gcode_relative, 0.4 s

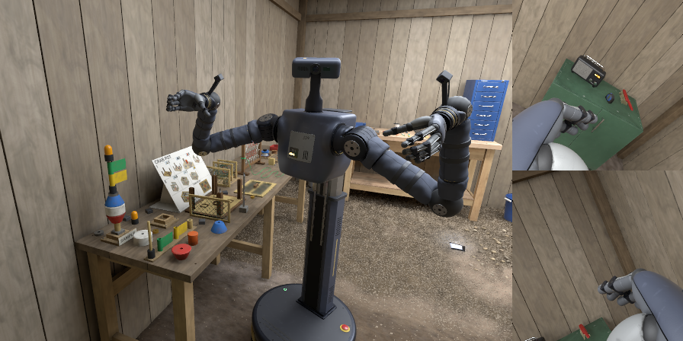R 553 -119 1338, 46 83 -31, 86 -33 39, 96, tips 15 -12 123, 21 106 124, 4 106 125, -13 107 122, -28 104 102. L 337 453 1297, 63 -69 -36, -71 -70 9, 96, tips 15 12 123, 21 -106 124, 4 -106 125, -13 -107 122, -28 -104 102. Base. Camera 1089 734 1428, -67 -68 -29, -72 70 2

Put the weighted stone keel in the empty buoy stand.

T1 G91 G1 X0.3 Y-1.1 Z0.1
T2 G91 G1 X1.1 Y-0.4 Z0.3
M100 (base) -0.1 0.0 -12.7
